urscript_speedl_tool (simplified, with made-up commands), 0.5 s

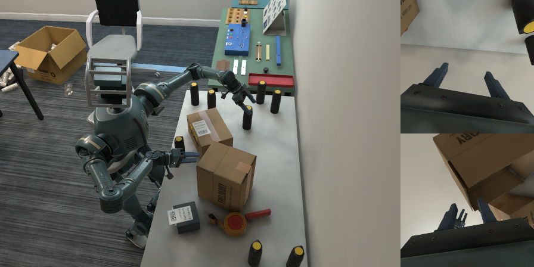R -69 1216 971, 93 27 23, -31 94 16, 48. L 223 1179 1273, 60 77 -23, 36 0 93, 85. Base. Camera 1496, -3 73 68, 100 4 0

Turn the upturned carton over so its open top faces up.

right: speedl(in_tool([-0.003, -0.007, 0.116, 0.00, 0.02, 0.00]), a=5)
right: rq_move(204)
left: speedl(in_tool([0.000, 0.000, 0.000, 0.00, 0.00, 0.00]), a=5)
left: rq_move(58)
set_base([0.000, 0.000, 0.000])
